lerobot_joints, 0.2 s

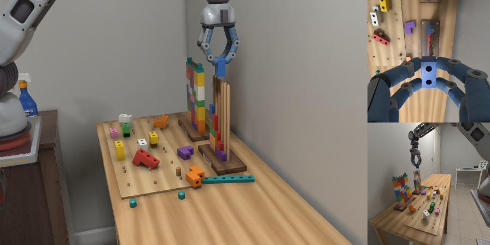R joints 15 35 69 0 77 -17, 889 -168 1160, 0 1 -100, 100 3 0, 18, tips 18 -16 146, 18 18 146, -18 17 147, -18 -17 146. Torso joints 453. Camera 498 -1220 1386, 24 91 -35, 96 -27 -4
{"j1.pos": 15.2, "j2.pos": 34.6, "j3.pos": 68.7, "j4.pos": 0.5, "j5.pos": 76.5, "j6.pos": -16.7, "grip.pos": 14, "thumb_x.pos": 18.4, "thumb_y.pos": -16.2, "thumb_z.pos": 146.3, "index_x.pos": 18.4, "index_y.pos": 17.5, "index_z.pos": 146.0, "middle_x.pos": -18.4, "middle_y.pos": 16.6, "middle_z.pos": 146.6, "ring_x.pos": -18.4, "ring_y.pos": -17.2, "ring_z.pos": 146.2, "t1.pos": 452.8}

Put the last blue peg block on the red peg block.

{"j1.pos": 14.9, "j2.pos": 35.6, "j3.pos": 67.7, "j4.pos": 0.6, "j5.pos": 76.7, "j6.pos": -15.1, "grip.pos": 2, "thumb_x.pos": 18.4, "thumb_y.pos": -5.3, "thumb_z.pos": 141.9, "index_x.pos": 18.4, "index_y.pos": 1.4, "index_z.pos": 139.7, "middle_x.pos": -18.4, "middle_y.pos": -0.4, "middle_z.pos": 140.0, "ring_x.pos": -18.4, "ring_y.pos": -1.0, "ring_z.pos": 139.8, "t1.pos": 452.8}
